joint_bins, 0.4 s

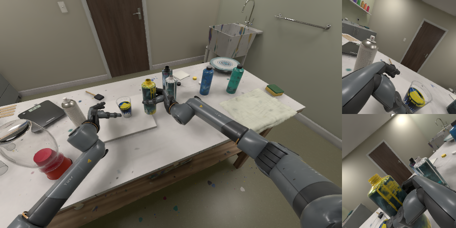R joints 43 30 -44 73 -150 7 -75, 705 64 1051, 30 94 -16, 95 -31 0, 56, tips 17 0 124, 26 72 125, 6 74 125, -15 75 121. L joints 4 37 -22 106 -16 -37 129, 650 252 1018, 71 -54 -44, -61 -79 -2, 96, tips 17 13 122, 29 -104 124, 6 -107 124, -18 -107 121. Torso joints 738. Camera 132 -6 1495, 70 -5 -71, -7 -100 0

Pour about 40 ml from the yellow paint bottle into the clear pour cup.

done
